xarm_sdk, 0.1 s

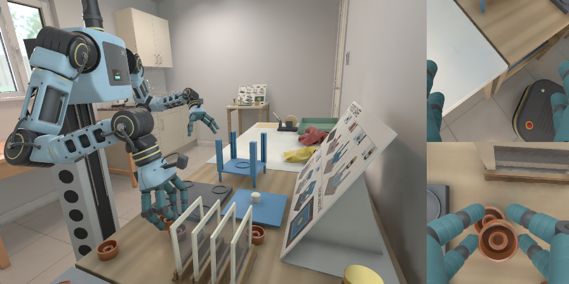R 363 -439 65, 30 -11 -95, -35 -94 0, 19, tips 19 -19 129, 19 15 128, -19 28 131, -19 -27 131. L 404 145 130, 28 -65 -71, -89 -46 7, 112, tips 19 66 131, 19 -66 131, -19 -66 131, -19 66 131. Base. Camera 473 -875 349, -2 96 -26, 100 1 -6
right.set_servo_cartesian([362.7, -439.3, 64.8, 179.9, -18.9, -20.4])
right.set_gripper_position(142)
right.move_thumb(18.6, -19.5, 129.2)
right.move_index(18.6, 15.4, 128.4)
right.move_middle(-18.6, 27.7, 131.0)
right.move_ring(-18.6, -27.3, 131.1)
left.set_servo_cartesian([404.5, 145.1, 130.3, 174.1, -44.6, -58.7])
left.set_gripper_position(850)
left.move_thumb(18.6, 66.1, 131.0)
left.move_index(18.6, -66.1, 131.0)
left.move_middle(-18.6, -66.1, 131.0)
left.move_ring(-18.6, 66.1, 131.0)
base.move(0.0, 0.0, 0.0)

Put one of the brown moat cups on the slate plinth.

right.set_servo_cartesian([407.0, -383.4, 66.1, 180.5, -18.7, -13.6])
right.move_thumb(18.6, -19.3, 129.1)
right.move_index(18.6, 15.1, 128.3)
right.move_middle(-18.6, 14.0, 127.9)
right.move_ring(-18.6, -14.1, 127.9)
left.set_servo_cartesian([404.7, 145.2, 130.2, 174.1, -44.7, -58.7])
